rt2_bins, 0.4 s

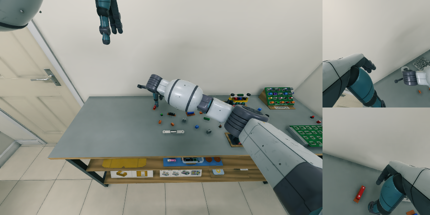R 838 3 77, -1 0 -100, 93 -36 -1, 38, tips 22 18 153, 22 98 155, 9 55 93. L 656 159 553, 0 1 -100, -100 0 0, 119, tips 21 14 152, 30 -130 154, 6 -130 154. Base. Camera 188 -1 646, 72 -1 -70, -2 -100 0

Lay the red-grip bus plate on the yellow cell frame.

0 140 149 115 128 128 125 174 128 128 128 128 128 128 128 128 128 128 128 128 128 128 128 0 128 128 128 128 128 128 128 128 128 128 128 128
